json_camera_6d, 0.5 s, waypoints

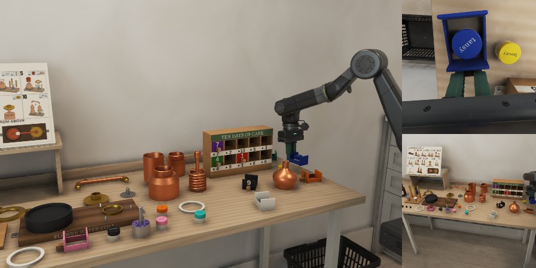R 392 101 1537, 5 99 16, -85 12 -51, 13. Base. Camera 506, 0 -97 -23
{"arm": {"position": [0.392, 0.101, 1.537], "rotation": [0.524, 0.106, -0.845, -0.850, 0.124, -0.512], "gripper": 0.013}, "base": [0.000, 0.000, 0.000]}

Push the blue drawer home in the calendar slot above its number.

{"arm": {"position": [0.405, 0.039, 1.493], "rotation": [0.524, 0.103, -0.846, -0.850, 0.124, -0.512], "gripper": 0.000}, "base": [0.000, 0.000, 0.000]}
